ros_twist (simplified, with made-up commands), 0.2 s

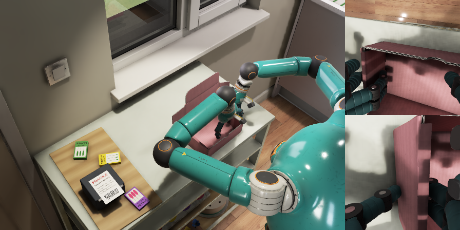R 478 -105 30, -1 31 -95, -3 95 31, 7, tips 0 -10 144, 12 14 146, -12 14 146. L 424 -32 87, 5 -30 -95, -6 95 -30, 110, tips 0 64 146, 12 -62 147, -12 -63 147. Base. Camera -142 800 1242, 49 -45 -75, -66 -75 2

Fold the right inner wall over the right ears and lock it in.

right_twist: {linear: {x: 0.000, y: 0.000, z: 0.000}, angular: {x: 0.00, y: 0.00, z: 0.00}}
right_gripper: {position: 0.000}
right_thumb: {thumb_x: 0.000, thumb_y: 0.000, thumb_z: 0.000}
right_index: {index_x: 0.000, index_y: 0.000, index_z: 0.000}
right_middle: {middle_x: 0.000, middle_y: 0.000, middle_z: 0.000}
left_twist: {linear: {x: -0.004, y: -0.010, z: -0.007}, angular: {x: 0.04, y: -0.05, z: -0.07}}
left_gripper: {position: 0.110}
left_thumb: {thumb_x: 0.000, thumb_y: 0.000, thumb_z: 0.000}
left_index: {index_x: 0.000, index_y: 0.000, index_z: 0.000}
left_middle: {middle_x: 0.000, middle_y: 0.000, middle_z: 0.000}
cmd_vel: {linear: {x: 0.000, y: 0.000}, angular: {z: 0.00}}
